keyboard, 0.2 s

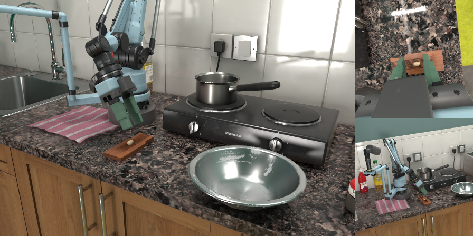R -120 316 795, 40 88 -25, -49 -3 -87, 38. Camera 393, 0 36 93, 100 0 0

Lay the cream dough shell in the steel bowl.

> a1 f11 i1 e1 l1
